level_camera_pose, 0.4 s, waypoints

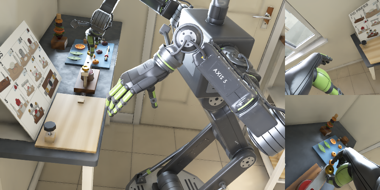R -151 681 1320, 0 100 1, -31 -1 95, 22, tips 16 21 124, 16 72 125, 7 44 74, -10 40 66, -21 39 60. L 36 481 660, 0 100 1, 97 0 26, 96, tips 15 12 123, 21 -106 124, 4 -106 125, -13 -107 122, -28 -104 102. Base. Camera 806, 7 56 83, 99 -13 0
R462670580500600501469499595022t500500500i500500500m500500500r500500500l500500500 L509620415500600501597500526096t500500500i500500500m500500500r500500500l500500500 B500500500

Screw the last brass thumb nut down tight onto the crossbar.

R462671580500600500407500536021m500500499r500500499 L509620415500600500597500526096
